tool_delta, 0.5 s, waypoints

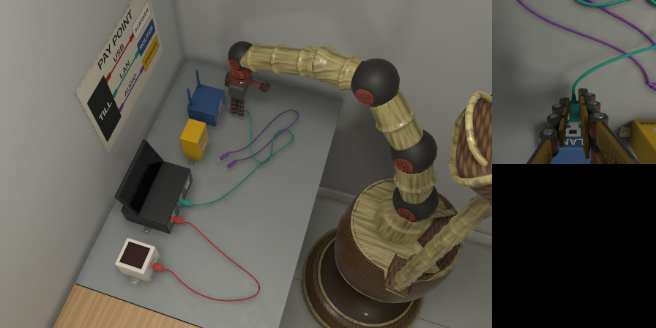R -37 1329 920, -6 100 5, -28 3 -96, 14. Camera 1408, -1 88 47, 100 1 0

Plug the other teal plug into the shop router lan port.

R491496523497508502494
